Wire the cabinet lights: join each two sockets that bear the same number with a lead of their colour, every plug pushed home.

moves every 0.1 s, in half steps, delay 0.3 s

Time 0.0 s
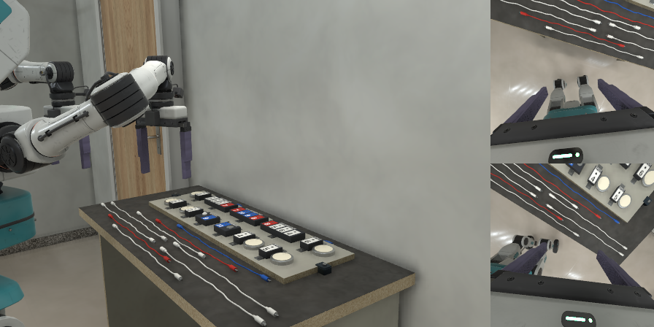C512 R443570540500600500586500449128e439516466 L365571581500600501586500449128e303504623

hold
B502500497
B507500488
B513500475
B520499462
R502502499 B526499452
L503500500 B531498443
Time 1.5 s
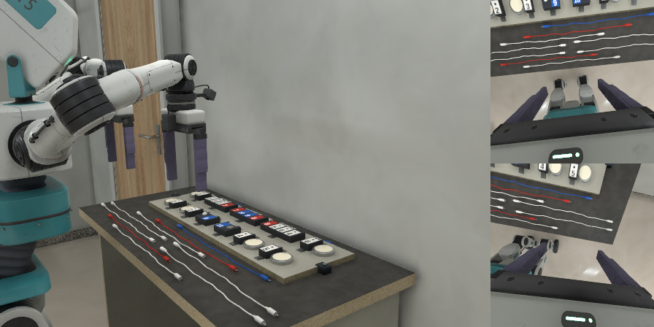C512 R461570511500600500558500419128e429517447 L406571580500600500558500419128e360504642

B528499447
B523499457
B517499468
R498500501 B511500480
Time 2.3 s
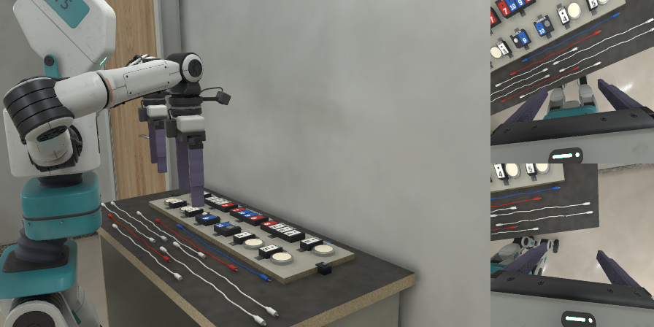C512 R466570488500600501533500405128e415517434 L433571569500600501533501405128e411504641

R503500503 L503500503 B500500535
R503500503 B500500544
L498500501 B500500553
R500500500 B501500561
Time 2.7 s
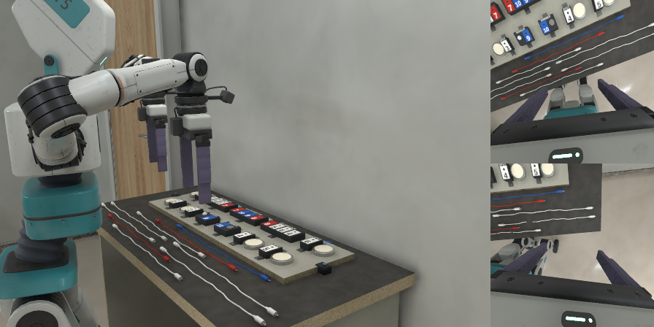C512 R469570493500600500537500407128e420516437 L432571572500600501537501407128e407504644

B501500567
B500500571
L498500501 B500500575
B500500578
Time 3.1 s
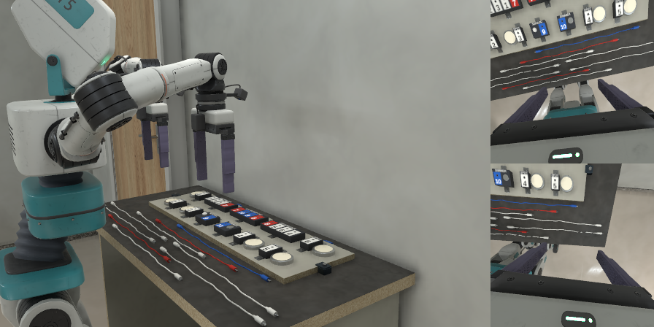C512 R478570514500600500553500415128e438516448 L428571586500600501553500415128e393504651

R501500502 B500500579
B500500578
B500500577
B500500573
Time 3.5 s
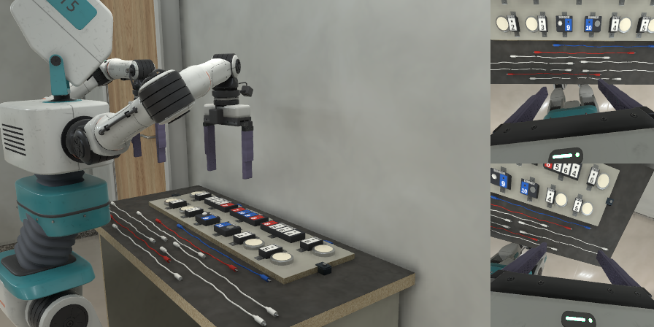C512 R485570543500600500571500430128e460515469 L418571602500600500571500430128e370504656

B500500569
B500500563
B500500556
B500500547
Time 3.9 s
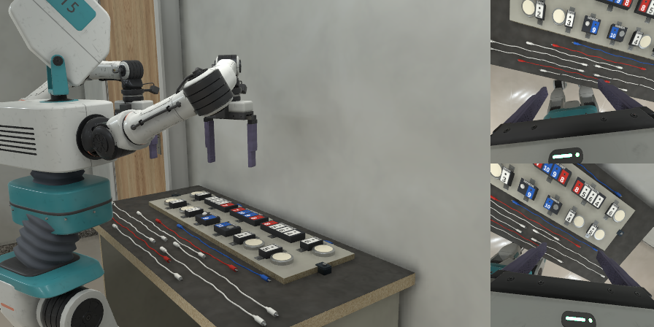C512 R484570573500600500585500448128e477515496 L406571614500600500585500448128e346504656

L502500499 B500500538
R500500497 B500500529
B500500519
B500500509
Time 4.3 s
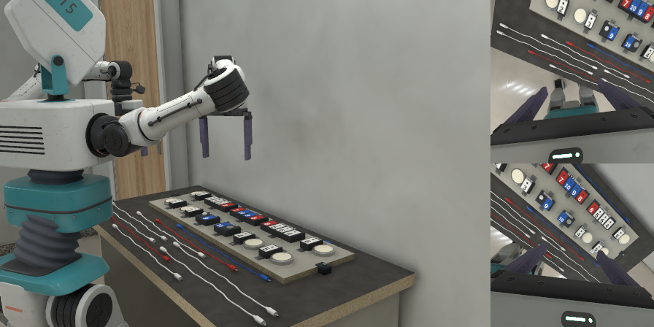C512 R479570593500600500593500462128e486515517 L396571621500600500593500462128e329504653

R502500499
hold
hold
hold
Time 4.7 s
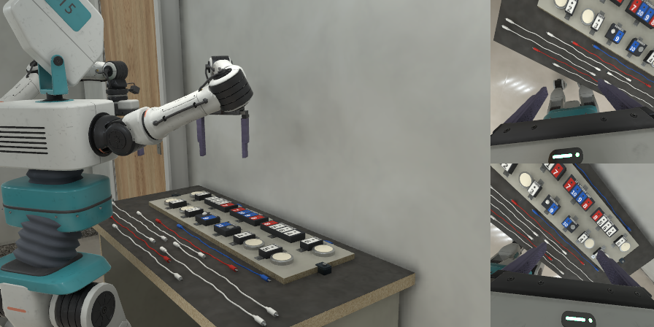C512 R477570599500600500594500467128e488516525 L393571623500600500594500467128e323504651

hold
L500500497499498498500
L501502492493494498500
L501502483486488499500e491504505
L503502476478478495500e485506507
L506500466469470494500e475508511
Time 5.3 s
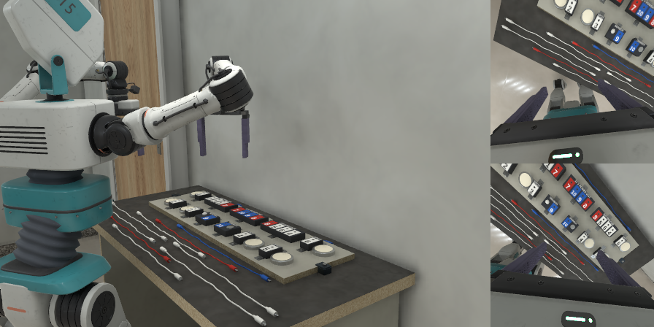C512 R478570598500600500594500467128e488516525 L393571623500600500595500467128e323504651

L509496458461462494500e470514514
L515486453454452495500e464518517
L524474451444444495500e457520518
L534460456435436497500e452522517
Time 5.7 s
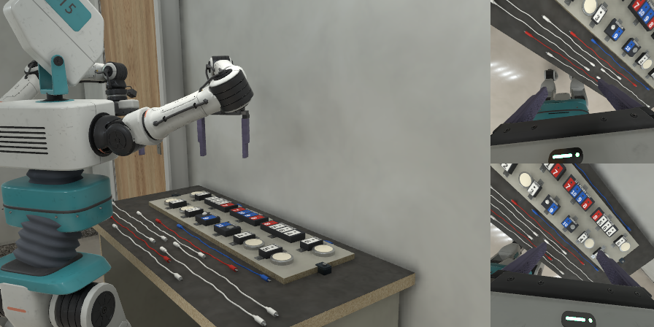C512 R478570598500600500594500467128e488516525 L394571617504599484598493483128e319505652

L542446470428426501500e449526517
L552430490420420504500e442532518
L558418516413414508500e439536515
L562412552404410513500e434538511
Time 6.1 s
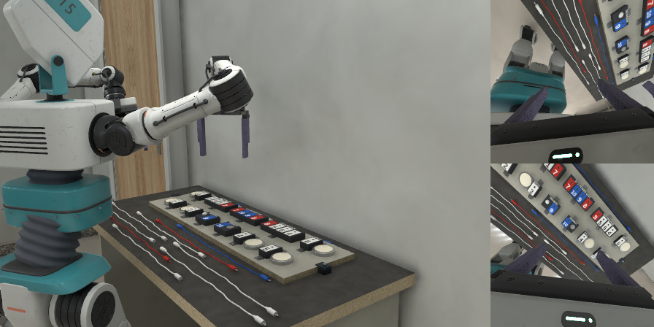C512 R478570598500600500594500467128e488516525 L398567608518588456597490521128e311509656

L560412590396408517500e430538507
L552422634389406517500e429540502
L536444673383404520500e425544498
L511476705376406521500e425542492
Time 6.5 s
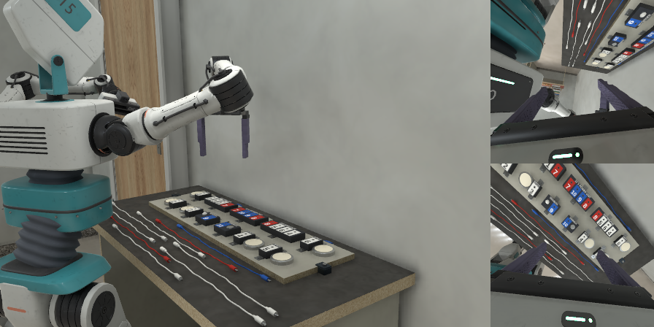C512 R478570598500600500594500467128e488516525 L410551608552553433565526571128e297516659

L480514725372408519500e426540486
L449556731371408517500e428542482
L419590717375410513500e435538479
L402604685392414512500
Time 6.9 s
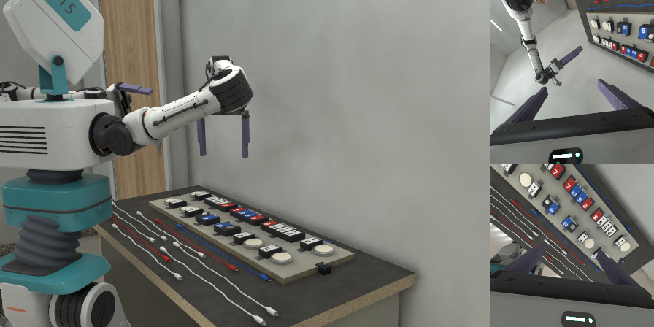C512 R478570598500600500594500467128e488516525 L419537640590513459508588546128e282524658

L394606644409422513500
L387608611419428513500
L379614583425432513500
L376614555431436514500
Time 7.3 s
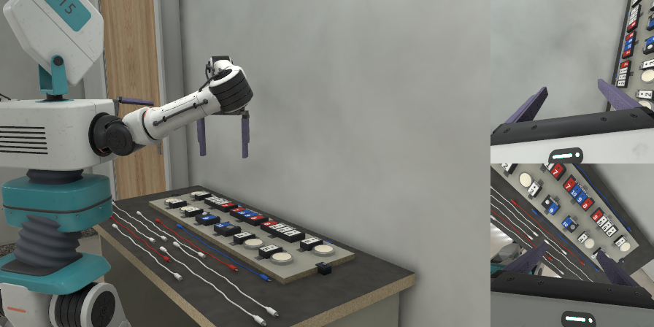C512 R478570598500600500594500467128e488516525 L406551689598512517497588452128e267531653

L380608528437440512500e469504479
L387602506442446512500
L399588488449452511500
L411576478454460510500
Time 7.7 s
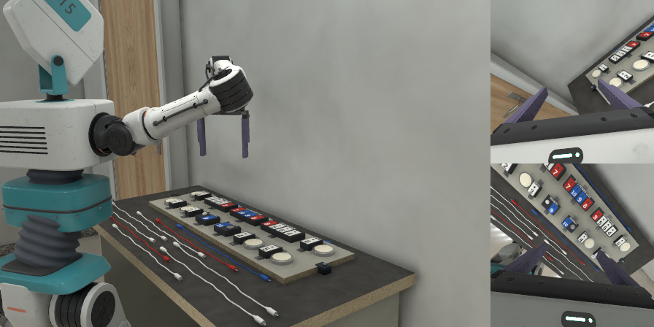C512 R478570598500600500594500467128e488516525 L377578712573546550533541415128e259534649

L426562474461466509500
L441548474470474507500
L458534478480482507500
L473522483485488504500
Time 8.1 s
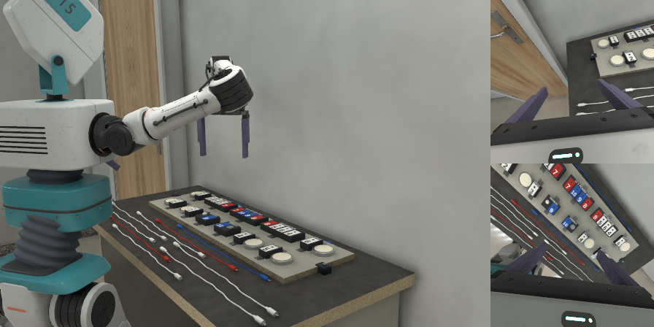C512 R478570598500600500594500467128e488516525 L354598710550571549562511422128e254535644

L486510493491494502500
L496504498
hold
hold
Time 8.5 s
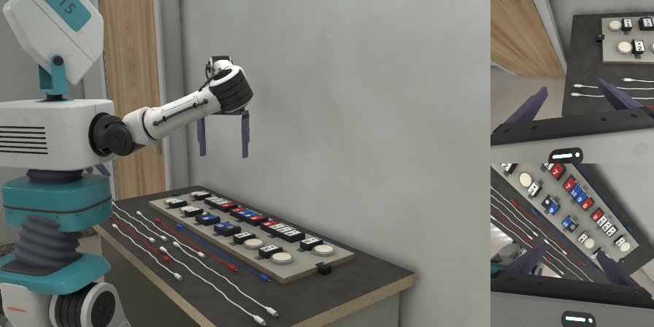C512 R478570598500600500594500467128e488516525 L344606705540581543573500432128e252536643

hold
hold
R497502503501502502500
R490504506501504504500
R482506510504506507500
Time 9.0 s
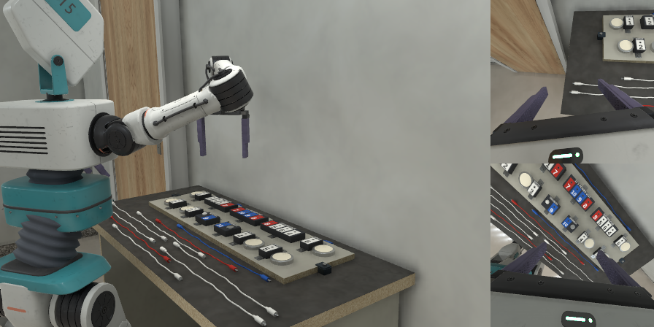C512 R478570598500600500594500467128e488516525 L344607705539582542574500432128e252536643

R475506513506508513500e502506499
R466508518507510518500e500504497
R458510522507514520500e502504499
R451510526508518525500e503508500
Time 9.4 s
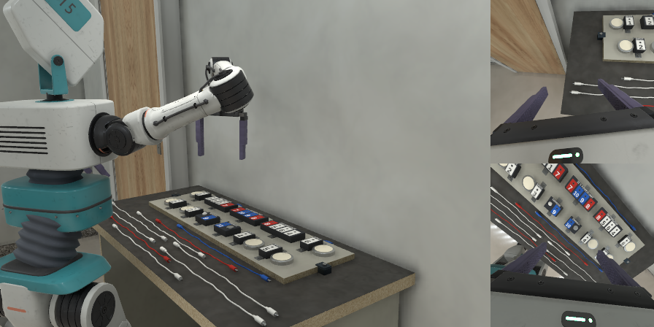C512 R475571600496600502593505464128e488516525 L344607705539582542574500432128e252536643

R444506529509522529500e504512499
R437502534509524532500e504512499 L500500500
R433498538508528538500e503510497
R428492542505534543500e504512499
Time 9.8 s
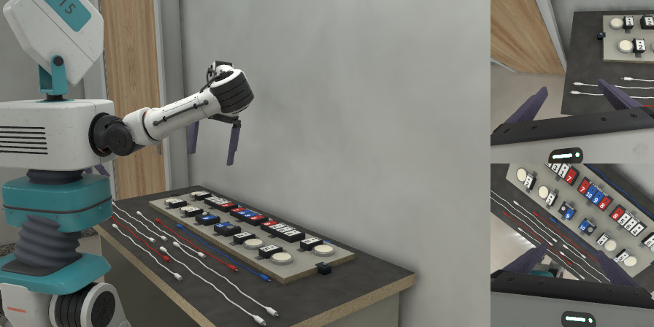C512 R465573605479597509586522454128e488517525 L344606705539582542574500432128e252536643

R426482546503538547500e506516498
R426474549501540551500e506518498
R430466554498546557500e504516499
R438456560495550562500e506520498
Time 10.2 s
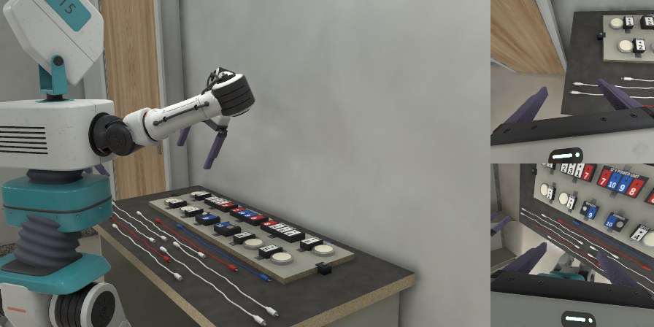C512 R452572612459589519567544440128e489519525 L344606705539582542574500432128e252536643

R450450565490554566500e506522498
R464446569484556571500e506522498
R481444574479558578500e506522500
R502446577474562582500e506526498
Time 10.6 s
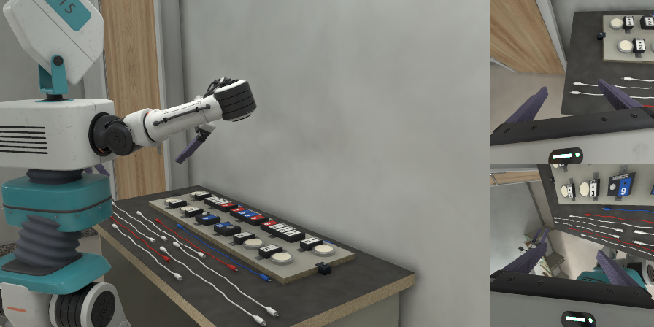C512 R435563626433563539512561422128e490522525 L344606705539582542574500432128e252536643

R523454577467564585500e506526498
R544466578462564589500e506524498
R566488575459566592500e504522499
R581508568453568597500
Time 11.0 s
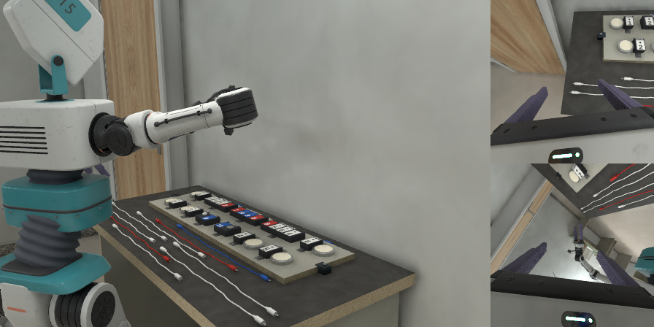C512 R433552642429531563446532423128e491526525 L344606705539582542573500432128e252536643

R577514551450564602500
R554504530453554605500
R546496521458550609500
R572504523459556613500
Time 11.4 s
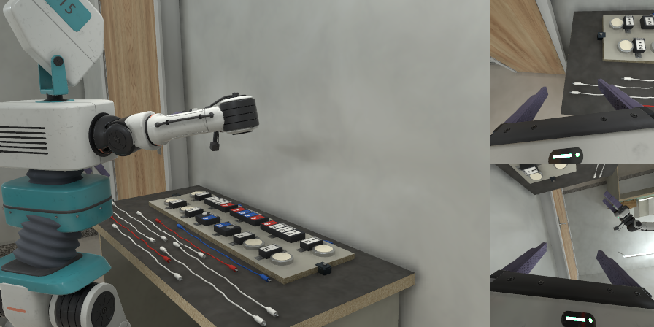C512 R448550657452513587418457461128e492531525 L344606705539582542574500432128e252536643

R606526526461564619500
R618552519461568622500
R603576507462566623500
R576598494460564623500
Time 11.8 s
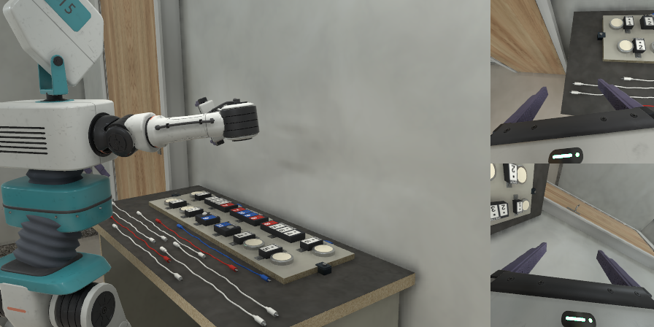C512 R462551662481515597476403510128e493534524 L344606705539582542574500432128e252536643

R541614484455562621500
R506614485457550601500e504566539
R483598499466530568500e503550544
R469576510472514542500e503538550
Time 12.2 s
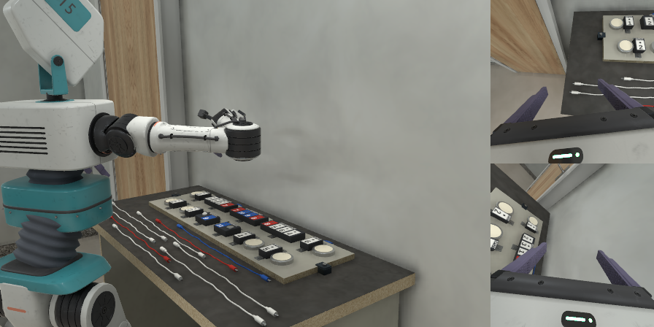C512 R481570663504540592571434526128e494547527 L344606705539582542574500432128e252536643

R460566515473506530500e502528558
R450560516472504526500e502520564
R445554515473500520500e502510564
R442548512472498516500e500502565
